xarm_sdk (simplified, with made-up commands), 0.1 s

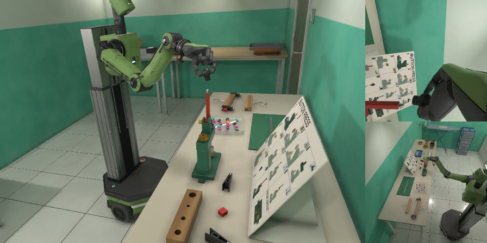R 750 -422 356, 43 -72 -55, 90 36 24, 17, tips 15 25 124, 16 68 125, 7 45 63, -10 43 56. Base. Camera 1089 -1273 574, -42 81 -41, 90 44 -6
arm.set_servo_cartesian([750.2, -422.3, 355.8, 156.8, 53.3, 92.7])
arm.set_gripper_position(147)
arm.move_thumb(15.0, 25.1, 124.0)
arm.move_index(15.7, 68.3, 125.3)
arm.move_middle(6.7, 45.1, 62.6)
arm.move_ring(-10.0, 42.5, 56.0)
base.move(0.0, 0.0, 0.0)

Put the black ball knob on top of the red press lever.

arm.set_servo_cartesian([753.5, -437.6, 344.9, 156.8, 54.8, 92.3])
arm.set_gripper_position(11)
arm.move_thumb(17.9, 41.1, 120.0)
arm.move_index(17.6, 52.1, 121.0)
arm.move_ring(-10.0, 43.3, 56.0)
